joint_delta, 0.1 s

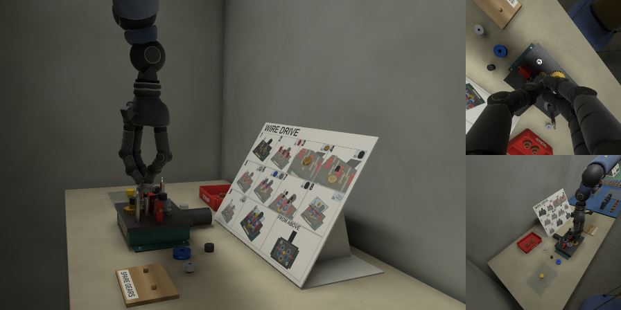R joints 127 39 -119 134 -66 18 52, 548 -164 151, -2 2 -100, -64 77 2, 0, tips 0 -10 176, 15 8 178, -15 8 178. Torso joints 605. Camera 340 -1029 323, 44 89 -14, 90 -44 3

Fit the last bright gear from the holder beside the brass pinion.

R489499497501502487500500t500513494i500488495m500489495
